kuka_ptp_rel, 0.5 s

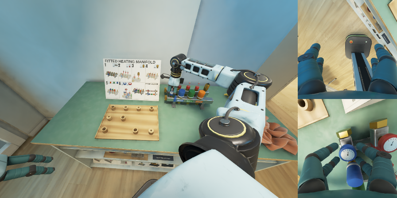R joints 63 91 -64 94 -90 89 -115, 403 -519 109, 0 0 -100, 48 -88 0, 37, tips 18 -26 131, 19 27 131, -19 26 131, -19 -26 131. L joints 80 54 -61 126 -82 110 -18, 368 183 208, 0 0 -100, 0 -100 0, 112, tips 19 66 131, 19 -66 131, -19 -66 131, -19 66 131. Torso joints 607. Base. Head -41 44. Camera 115 -56 551, 54 -48 -69, -66 -75 0

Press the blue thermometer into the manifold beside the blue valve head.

R: PTP_REL {A1 3.74, A2 1.04, A3 4.72, A4 2.13, A5 1.29, A6 8.35, A7 1.27}
R: GRIP(60.6)
R: SET_thumb({thumb_x -0.1, thumb_y -11.6, thumb_z 0.2})
R: SET_index({index_x 0.0, index_y 12.1, index_z -0.1})
R: SET_middle({middle_x 0.0, middle_y 12.2, middle_z 0.0})
R: SET_ring({ring_x 0.0, ring_y -12.1, ring_z -0.1})
L: PTP_REL {A1 -0.01, A2 0.05, A3 0.02, A4 0.06, A5 0.01, A6 -0.02, A7 0.01}
